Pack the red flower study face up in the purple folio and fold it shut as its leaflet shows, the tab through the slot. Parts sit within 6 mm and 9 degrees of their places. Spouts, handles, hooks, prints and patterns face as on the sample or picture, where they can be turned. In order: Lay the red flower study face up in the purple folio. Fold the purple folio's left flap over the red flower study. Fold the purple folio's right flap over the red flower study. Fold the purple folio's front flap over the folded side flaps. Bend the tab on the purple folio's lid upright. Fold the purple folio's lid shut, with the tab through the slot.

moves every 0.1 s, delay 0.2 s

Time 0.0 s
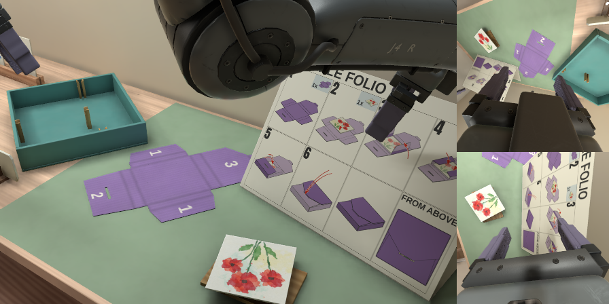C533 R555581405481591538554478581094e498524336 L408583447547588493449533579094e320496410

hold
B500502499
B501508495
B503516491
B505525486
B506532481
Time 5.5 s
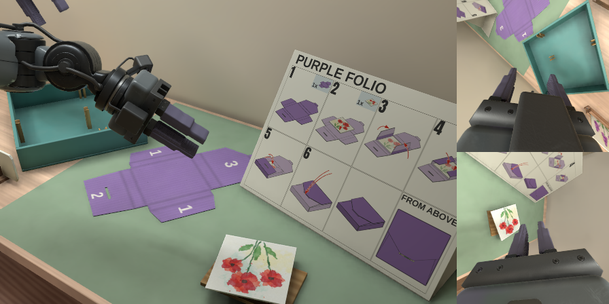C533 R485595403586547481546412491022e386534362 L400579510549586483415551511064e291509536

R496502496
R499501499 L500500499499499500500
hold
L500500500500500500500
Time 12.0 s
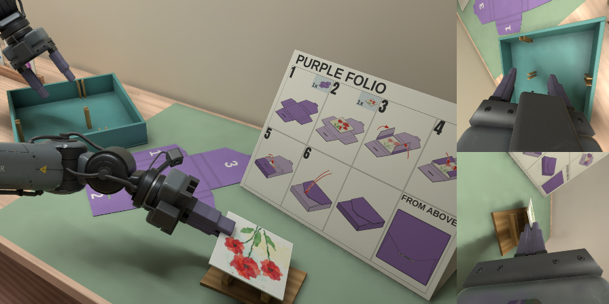C533 R497630397589542480541409492003e393573360 L399618501551585487415548481064e287551528

R465482515499484506505 L499499489495490501500
R464486516499483505505 L500499490495490501500
R464491516499482504500 L499499490496490500500
R463495516499483504500 L499499490496490500500
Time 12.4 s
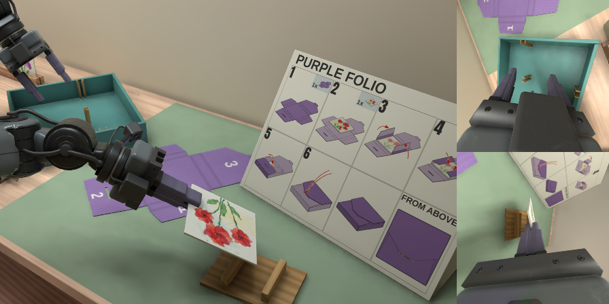C533 R481620404586551502551414506002e386565340 L399617496552584488419545462064e284553520

R462497516499483504500 L499500490495490500500
R462498517500482504500e502480473 L500499491495490500500
R462498517500482503500e505480475 L500499490495490500500
R462499516500482502500e504482479 L500499489495490500500
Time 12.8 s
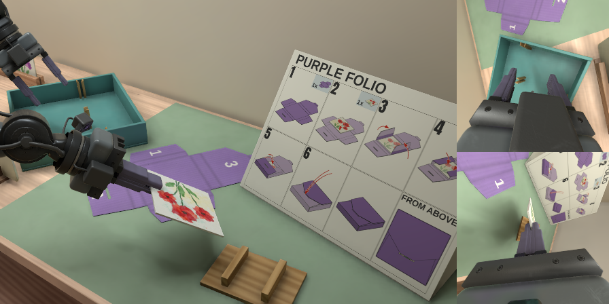C533 R464618412579556523552417521002e384557327 L398617492554584490426542447064e282555513

R461499516500482502500e505483481 L499500490495490500500
R460500516500482502500e506485484 L499499491495490500500
R461499516501483502500e506486486 L499499490495490500500
R461498516502483501500 L499499490495490500500
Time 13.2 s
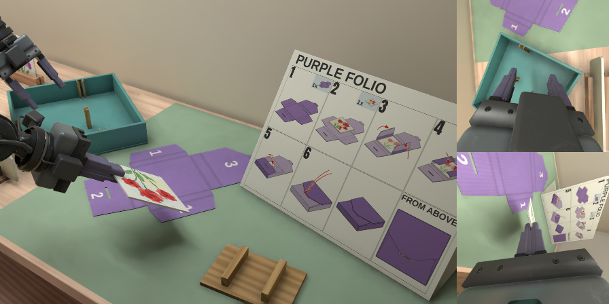C533 R449617418570559541548419534002e386551320 L398617487555583492434537434064e280555507

R460499515501482500500 L499499490495491499500
R459499516502482500500 L500499490495491499500
R460499516503482500500 L500499491495490500500
R461500515502482499500 L499499490494490500500
